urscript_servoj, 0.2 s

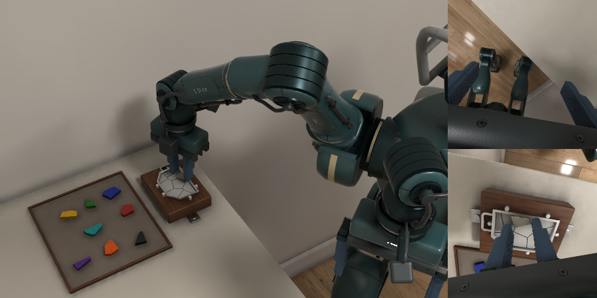R joints 144 4 99 124 45 55 80, 167 -516 60, 0 0 -100, 15 99 0, 26. L joints 140 -4 -109 58 143 -100 59, 412 -59 275, 0 0 -100, 0 -100 0, 110. Torso joints 246. Base. Camera 956 -29 984, -66 -32 -68, -45 89 0
servoj([2.5083, 0.0694, 1.7260, 2.1644, 0.7797, 0.9601, 1.4018]) # right
rq_move(196) # right
servoj([2.4442, -0.0779, -1.8937, 1.0158, 2.4985, -1.7534, 1.0329]) # left
rq_move(0) # left
set_torso([0.246])
set_base([0.000, 0.000, 0.0000])

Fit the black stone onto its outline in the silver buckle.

servoj([2.4751, 0.0226, 1.7903, 2.0888, 0.7803, 1.0200, 1.4364]) # right
rq_move(187) # right
set_base([0.000, 0.000, -0.0001])
